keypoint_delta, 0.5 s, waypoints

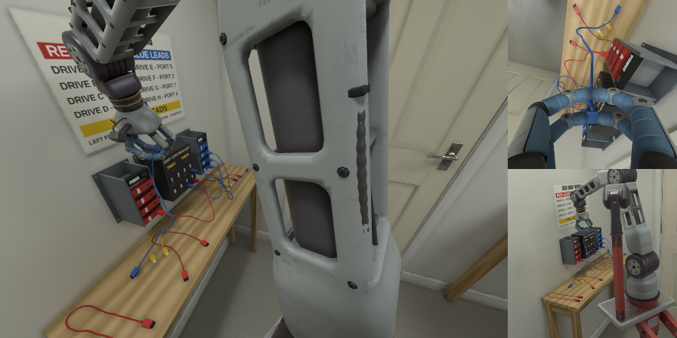R -275 227 460, 0 96 28, -100 0 1, 0, tips 19 -8 131, 18 5 130, -18 14 130, -18 -14 131. Base. Camera 1414, 0 51 86, 100 0 0

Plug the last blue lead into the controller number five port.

R565581545476507479482507459t500518485i500474478m500474482r500527481 B500500500
